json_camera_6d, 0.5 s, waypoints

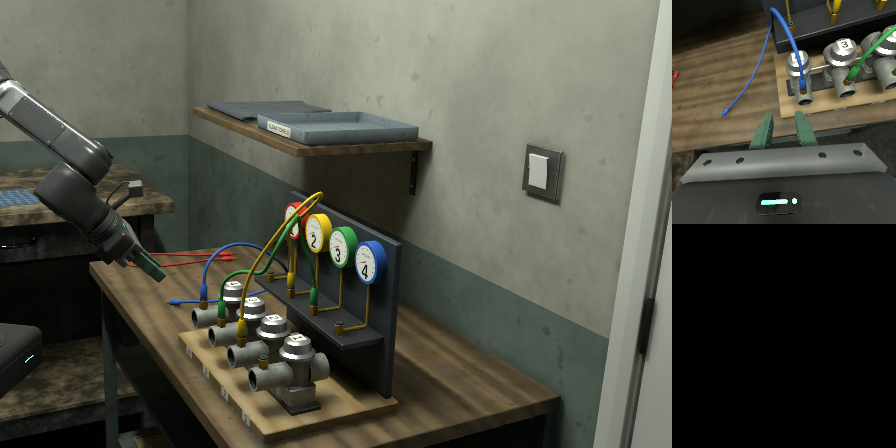R -329 83 1438, 55 61 57, 43 39 -82, 31. Base. Camera 648, 5 -96 -27
{"arm": {"position": [-0.329, 0.083, 1.438], "rotation": [0.720, -0.692, 0.045, 0.426, 0.389, -0.817], "gripper": 0.031}, "base": [0.000, 0.000, 0.000]}

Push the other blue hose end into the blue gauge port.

{"arm": {"position": [-0.384, 0.088, 1.473], "rotation": [0.960, -0.278, 0.038, 0.175, 0.488, -0.855], "gripper": 0.031}, "base": [0.000, 0.000, 0.000]}
